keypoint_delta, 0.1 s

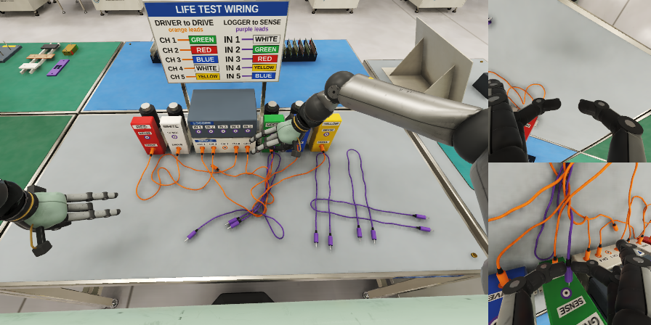R 102 594 504, -44 89 12, -89 -42 -15, 5, tips 0 -14 129, 23 78 145, 0 9 131, -23 78 145. L -426 539 219, 2 97 22, -92 11 -37, 24, tips 0 22 129, 23 -100 131, 0 -20 130, -23 -103 129. Base. Head -2 53. Camera 692, 0 80 60, 100 0 0

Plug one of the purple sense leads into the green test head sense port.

R500500500496497500505501501t500517489i500500500m500475481r500500500 L500500500496501499504500502t500500500i500498498m500500500r500501501 B500500500
